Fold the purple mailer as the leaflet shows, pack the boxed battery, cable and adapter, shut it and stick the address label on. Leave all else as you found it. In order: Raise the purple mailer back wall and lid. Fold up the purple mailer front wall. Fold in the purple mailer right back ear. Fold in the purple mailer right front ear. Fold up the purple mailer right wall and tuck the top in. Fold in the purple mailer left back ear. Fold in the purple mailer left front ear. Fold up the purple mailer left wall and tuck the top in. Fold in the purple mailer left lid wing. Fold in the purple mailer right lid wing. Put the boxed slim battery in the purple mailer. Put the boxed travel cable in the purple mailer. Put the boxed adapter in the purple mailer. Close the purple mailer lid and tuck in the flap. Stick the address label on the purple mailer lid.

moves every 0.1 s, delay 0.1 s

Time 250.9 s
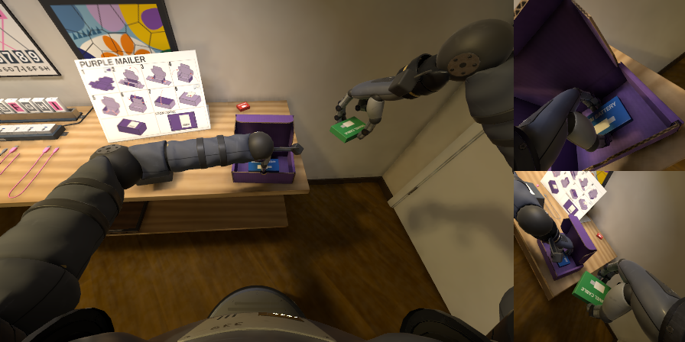C552 R558575342500600500449500586046t516516624i524577625m506577625r490543556l478542551e624567278 L505633360500600500499500400050t515485625i524420625m506420625r490457556l478458551e427577311 E500552

hold
Rt500521496m500491498 L500501500
hold
hold
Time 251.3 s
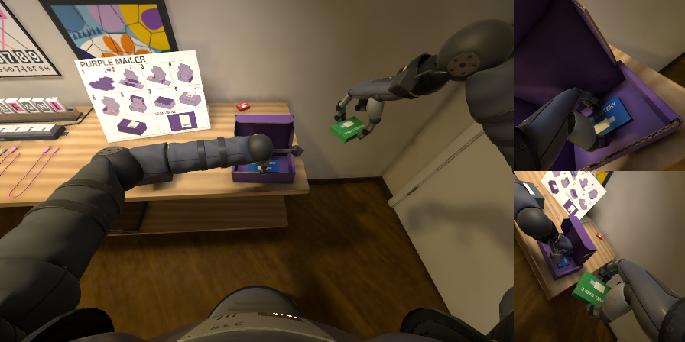C552 R558575342500600500449500586046t516516624i524577625m506577625r490543556l478542551e624567278 L505634360500600500498500400050t515485625i524420625m506421625r490457556l478458551e428578311 E500552

Lt500484497i499507499m500508498
Lt500495500i500502500m500503500
Lt500501500i500499500m500499500
Lt500502500i500498500m500498500
Lt500503500i500497500m500497500
Lt500504500i500496500m500496500
Lm500496500
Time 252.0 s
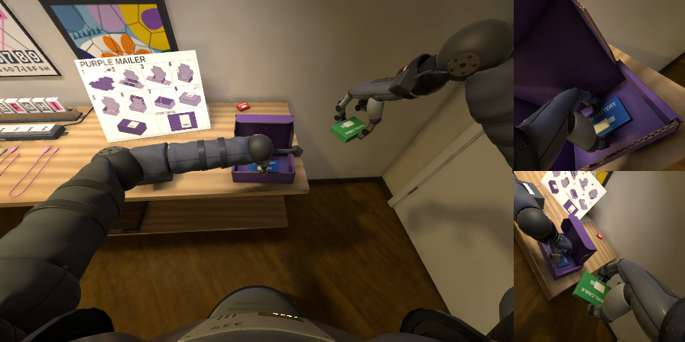C552 R558575342500600500449500586046t515516624i524577625m506577625r490543556l478542551e624567278 L505634360500600500498500400055t515488625i524418625m506418625r490457556l478458551e428578311 E500552

Li500499500m500496500
Lm500496500
L500499500
L500497500
L500491500e499493502
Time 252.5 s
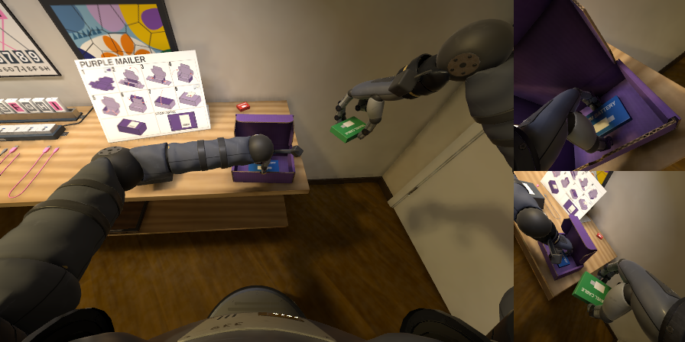C552 R558575342500600500449500586046t515516624i524577625m506577625r490543556l478542551e624567278 L505634360500600500499500400061t515491625i524416625m506414625r490457556l478458551e428578311 E500552

L500484500e499490503
L500478500e499487504
L499475500m500502500r500501502l500501501
L500474496r500504504l501502505
